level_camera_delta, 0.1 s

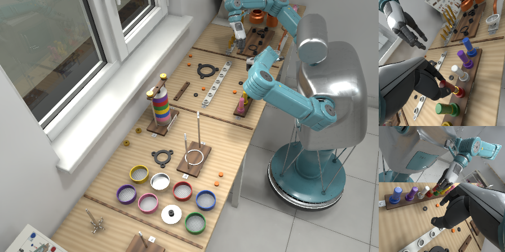R 211 995 1366, 0 100 0, 18 -1 -98, 25, tips 15 19 124, 15 74 125, 7 44 74. L 266 1063 1223, 0 100 0, 50 0 -86, 9, tips 15 -29 124, 15 -60 125, 6 -45 63. Base. Camera 1177, -4 76 64, 100 5 0

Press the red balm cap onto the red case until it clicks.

R500500500500500500501t500500500i500500500m500500500 L500506500500500500491t501485496i502514495m500500500 B500500500
